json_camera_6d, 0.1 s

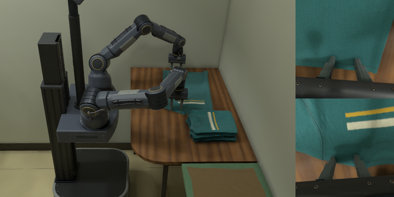R 162 51 1945, -3 82 56, 100 6 -3, 43. L 188 -184 2290, -4 80 60, -100 -6 3, 45. Base. Camera 1163, 3 -82 -57
{"right": {"position": [0.162, 0.051, 1.945], "rotation": [0.061, -0.562, 0.825, 0.998, 0.060, -0.033], "gripper": 0.043}, "left": {"position": [0.188, -0.184, 2.290], "rotation": [-0.058, 0.596, -0.801, -0.998, -0.063, 0.025], "gripper": 0.045}, "base": [0.000, 0.000, 0.000]}

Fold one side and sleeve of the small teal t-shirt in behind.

{"right": {"position": [0.162, 0.052, 1.946], "rotation": [0.061, -0.562, 0.825, 0.998, 0.060, -0.033], "gripper": 0.043}, "left": {"position": [0.187, -0.183, 2.292], "rotation": [-0.058, 0.596, -0.801, -0.998, -0.063, 0.025], "gripper": 0.045}, "base": [0.000, 0.000, 0.000]}
